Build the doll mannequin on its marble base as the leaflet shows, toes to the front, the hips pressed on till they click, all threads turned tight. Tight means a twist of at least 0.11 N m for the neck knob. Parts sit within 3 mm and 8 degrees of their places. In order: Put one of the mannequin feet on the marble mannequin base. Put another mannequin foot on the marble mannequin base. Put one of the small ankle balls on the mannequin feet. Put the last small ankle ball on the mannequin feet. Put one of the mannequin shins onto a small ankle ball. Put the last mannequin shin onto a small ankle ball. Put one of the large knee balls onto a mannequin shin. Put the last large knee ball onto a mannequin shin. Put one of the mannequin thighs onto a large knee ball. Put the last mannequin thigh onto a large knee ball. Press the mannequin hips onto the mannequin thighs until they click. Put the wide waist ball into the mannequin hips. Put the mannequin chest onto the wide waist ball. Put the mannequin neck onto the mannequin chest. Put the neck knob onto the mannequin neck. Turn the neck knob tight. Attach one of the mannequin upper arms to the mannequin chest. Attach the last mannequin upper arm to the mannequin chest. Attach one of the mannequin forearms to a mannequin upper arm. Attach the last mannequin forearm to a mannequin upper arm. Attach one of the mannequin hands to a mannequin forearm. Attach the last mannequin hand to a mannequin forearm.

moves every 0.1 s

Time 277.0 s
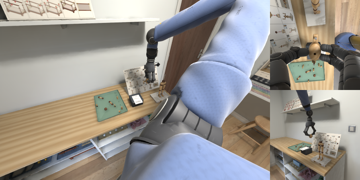C540 R533615421499600500528500404027t500473658i515523660m485523660e610477360 E444540

R555472511500490499500
R555472511500491499500
R554472511500493499500
R549474510500494499500
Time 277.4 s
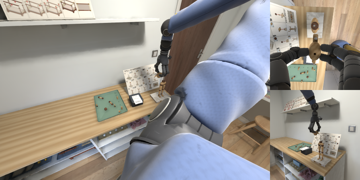C540 R557604427499600499541500409027t500473658i515523660m485523660e614467344 E444540

R537480507501496499500e509499487
R524487504501498499500e514511495
R512494502500499499500e508510502
hold
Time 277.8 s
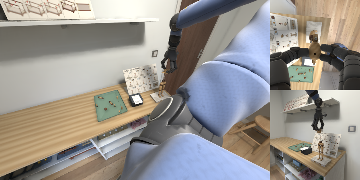C540 R569598429499600500545500411027t500473658i515523660m485523660e618468338 E444540

hold
hold
hold
hold
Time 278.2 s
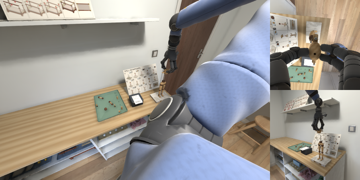C540 R569598429500600500545500411027t500473658i515523660m485523660e618468338 E444540

R499499499
Rt500506498m500493496
hold
hold
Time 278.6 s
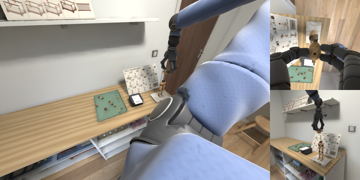C540 R568598429500600500545500410027t500473658i515523660m485523660e618468338 E444540

R501502508498500500500
R502505516497499500500
R501507512
R500505504
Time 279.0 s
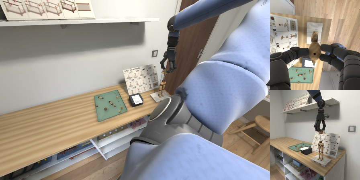C540 R569601434500600496545497411027t500473658i515523660m485523660e616470344 E444540

R500503498
R500502497
R500502498
R500502499
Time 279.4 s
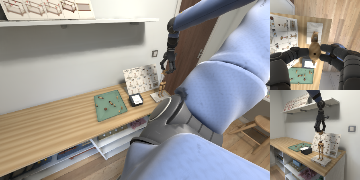C540 R569603434500600497545497411027t500473658i515523660m485523660e616471345 E444540

R500501499
R500501498
hold
hold
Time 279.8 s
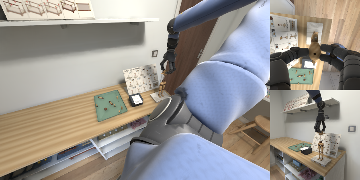C540 R569603434500600497545497411027t500473658i515523660m485523660e616471345 E444540

hold
hold
R500508499
R500519499501501499500
R500526499
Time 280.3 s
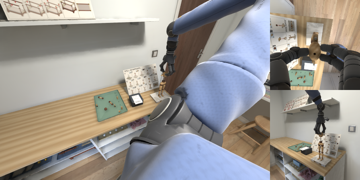C540 R569609434501600497545497411027t500473658i515523660m485523660e617473347 E444540

R499527499
R499523499
R500517499t500504499i500495498m500494498
R500508499t500501499i500498499m500498499
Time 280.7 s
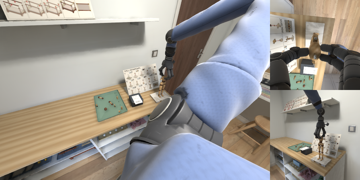C540 R569619434501600497545497411027t500473658i515523660m485523660e618478351 E444540

Rt500499500i500501500m500501500
Rt500498500i500502500m500502500
Rt500497500i500504500m500503500
R500499498t500495500i500505500m500504500
Rt500495500i500507500m500506500
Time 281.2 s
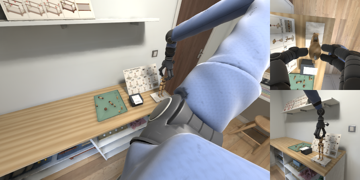C540 R569619434501600498545497411034t500469658i515527660m485526660e618478351 E444540

Rt500497500i500505500
hold
hold
hold
hold
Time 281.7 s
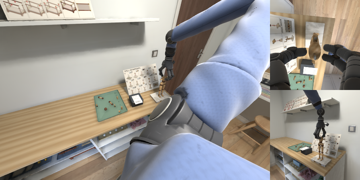C540 R569619434501600498545497411042t500466658i515531660m485531660e618478351 E444540

R499488499
R496479498
R480485489500504500500
R462498481500510500500
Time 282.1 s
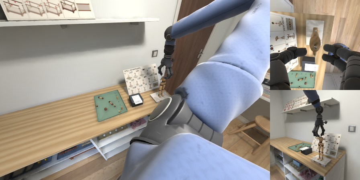C540 R563614431501600498540498408042t500466658i515531660m485531660e617476350 E444540

R452511477500515500500
R450520476500519500500
R450524476500523501500
R451524476500525501500t500506501i500496500m500496500
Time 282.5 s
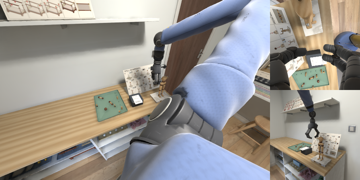C540 R541623421500600498510498400042t500467658i515531660m485531660e617485359 E444540

R452524475500527501500t500513501i500488500m500488500
R451525475500528501500t500503499i500498499m500499499
R451525475500530500500t500501500i500498500m500498500
R451525476500531500500t500501500i500495500m500495500
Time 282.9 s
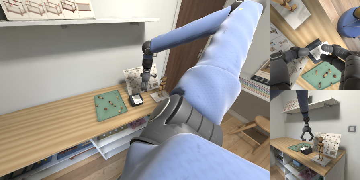C540 R520635411500600499466499406030t500473658i515526660m485526660e613500374 E444540

R453524477501530501500t500502500i500495500m500495500
R456523477501528501500t500504500i500495500m500495500
R463519480500524500500t500504500
R469515484500519500500t500501499i500498499m500498499
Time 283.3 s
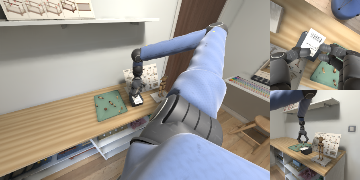C540 R502645402499600500432499427020t500477659i515520660m485520660e606523390 E444540

R473513486500517500500t500500499i500499500m500499500
R476511487500515500500t500500499i500499500m500499500
R484507491500509500500t500504499i500497499m500497499
R492503495500504500500t500501500i500499500m500499500e494517505
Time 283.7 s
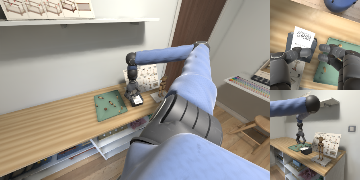C540 R494650398499600499420499441017t500479657i515518659m485518659e600546398 E444540

R495500496500502500500t500503499i500497499m500497499e497504502
R496500496501502500500t500500501i500502501m500502501e498503501
R497502496500502500500m500502501e497504501
R496500498500502500500e498497501
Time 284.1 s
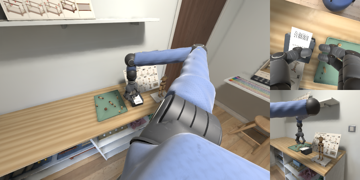C540 R492651397499600499418499443017t500479658i515519660m485519660e599551399 E444540

R496500498501502500500i500501500e497491501
R496501496500502499500e494489503
R494498497500502500500e495487502
R494503495500502500500e493492503
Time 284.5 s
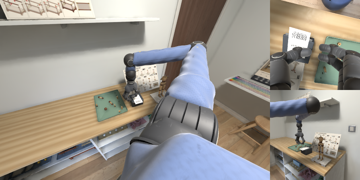C540 R491650396499600500416499446018t500479658i515520660m485520660e597546400 E444540

R494502496500502500500e494491503
R495501498500502500500
R495502497500502500500
R495500497500502501500
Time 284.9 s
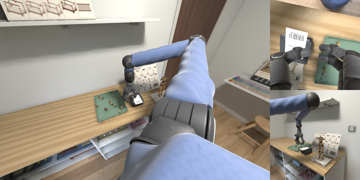C540 R489653395500600500414500448018t500479658i515520660m485520660e592539402 E444540

R495501497500502501500
R495501497500502501500
R496500497500503500500
R496500497e494494501
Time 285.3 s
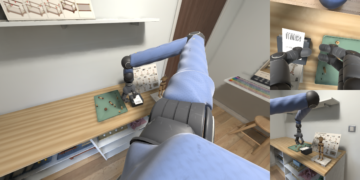C540 R487654395500600500412500452018t500479658i515520660m485520660e589535402 E444540

R496500497500502500500e495493501
R496500496500502501500e496497500
R496500497500502501500e497498500
R496501497500502500500e498496501
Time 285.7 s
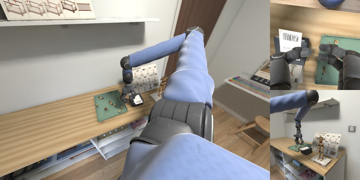C540 R485654394500600500411500454018t500479658i515520660m485520660e585529403 E444540

R497501497500502500500e496497501
R496500497500502500500e497497501
R496500497500502500500e496496501
R492503495500504500500e487488503
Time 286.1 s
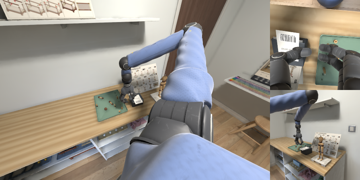C540 R483655393500600500409500458018t500479658i515520660m485520660e581524404 E444540

R484508491500508501500e468473505
R478512488501511500500e453465507
R476513488501511500500e450473507
R476515488500511501500e453482506
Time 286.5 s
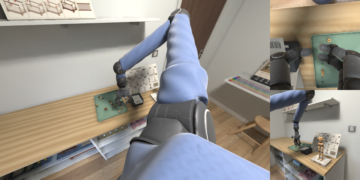C540 R474661389501600501404501472018t500479658i515520660m485520660e560510407 E444540

R475518487499511502500e445483503
R473521486500511501500e440488504
R476522488500509501500e452501505
R484521491500505502500e474512506
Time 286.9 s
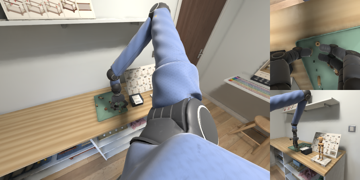C540 R464671384501600501401501486018t500479658i515520660m485520660e533504408 E444540

R493514495e490514505
R498504498
hold
R500499498
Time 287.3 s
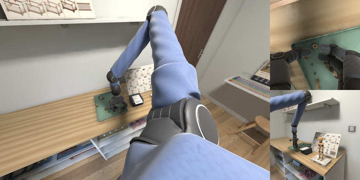C540 R463674383500600500401500487018t500479658i515520660m485520660e530506409 E444540

hold
R499503500
R499509502
R500512501500501500500
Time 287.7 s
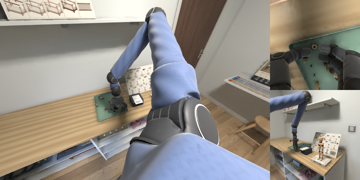C540 R462677384500600500401500487018t500479658i515520660m485520660e529508410 E444540

R501512499
R500508498500500500500
hold
hold
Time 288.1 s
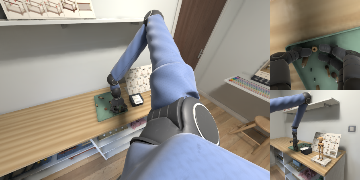C540 R462680383500600500401500488018t500479658i515520660m485520660e526511411 E444540

Rt500505500i500495500m500495500
hold
Ri500495500m500495500
Rt500503500i500495500m500495500
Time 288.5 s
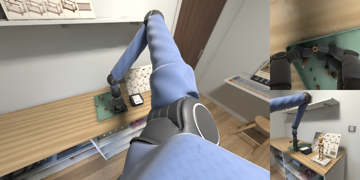C540 R462680383500600500401500488009t500483659i515515660m485515660e527511411 E444540

Rt500498500i500501500m500495500
Ri500501500m500495500
R501499499m500495500
Rt500501499i500498499m500500499
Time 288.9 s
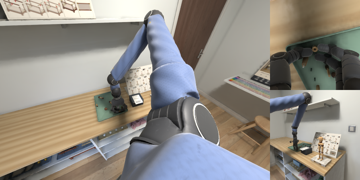C540 R462680383500600500401500488008t500482658i515516660m485509660e527511411 E444540

Rt500504499i500496499m500500499
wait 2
Rm500499500
hold
Ri500496498
